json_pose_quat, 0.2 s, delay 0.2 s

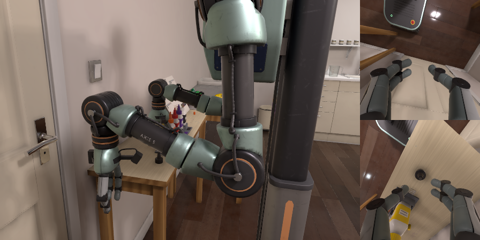R 372 -256 97, 0 0 -100, 81 59 0, 45, tips 0 -31 145, 12 30 147, -12 30 146. L 328 254 135, 0 0 -100, -22 98 0, 34, tips 0 26 145, 12 -25 146, -12 -25 146. Base. Camera 29 759 513, 23 -93 -28, -97 -24 2
{"right": {"position": [0.372, -0.256, 0.097], "rotation": [0.002, -0.454, -0.891, 0.001], "gripper": 0.045, "thumb": [0.000, -0.031, 0.145], "index": [0.012, 0.030, 0.147], "middle": [-0.012, 0.030, 0.146]}, "left": {"position": [0.328, 0.254, 0.135], "rotation": [0.002, 0.110, -0.994, 0.000], "gripper": 0.034, "thumb": [0.000, 0.026, 0.145], "index": [0.012, -0.025, 0.146], "middle": [-0.012, -0.025, 0.146]}, "base": [0.000, 0.000, 0.000]}

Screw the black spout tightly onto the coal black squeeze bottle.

{"right": {"position": [0.368, -0.249, 0.089], "rotation": [-0.001, -0.425, -0.905, 0.002], "thumb": [0.000, -0.032, 0.145], "index": [0.012, 0.030, 0.146], "middle": [-0.012, 0.031, 0.146]}, "left": {"middle": [-0.012, -0.026, 0.146]}}
